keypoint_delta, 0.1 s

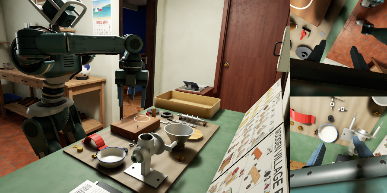R -42 213 666, -1 100 0, 100 1 -8, 70. L -99 316 1104, 0 100 0, -95 0 30, 62. Base. Camera 450, 1 27 96, 100 -3 0

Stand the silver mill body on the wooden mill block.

R533520456507500522496499473 L500500500496500501504500499 B500500500
